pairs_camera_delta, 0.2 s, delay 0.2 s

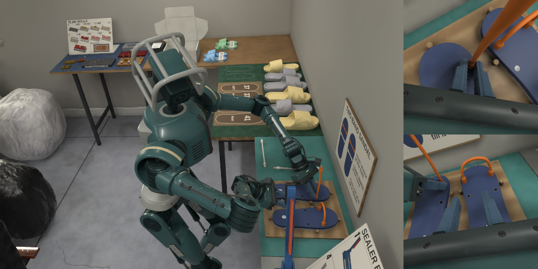R 343 261 1270, 94 33 13, -10 61 -79, 36. L 468 245 1352, 47 88 7, -77 45 -45, 12. Base. Camera 1088, -9 -80 -60

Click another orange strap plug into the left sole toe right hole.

R: position x=+0 y=+0 z=+0 | L: position x=-1 y=-4 z=-3 rotation rx=+0.5 ry=-0.3 rz=+0.3 grip=-12 | base forward=+0 left=+0 turn_left=+0.0
